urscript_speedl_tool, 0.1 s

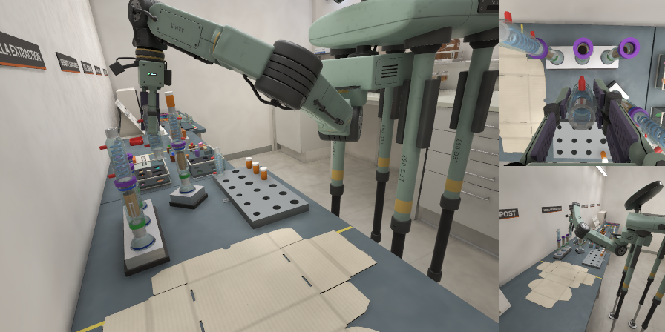R -256 114 639, -18 98 -8, -42 -1 91, 33. Base. Camera 1200, -3 36 93, 100 8 0

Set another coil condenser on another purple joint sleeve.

speedl(in_tool([0.213, 0.003, -0.033, 0.00, 0.00, 0.00]), a=5)
rq_move(195)
set_base([0.000, 0.000, 0.00])
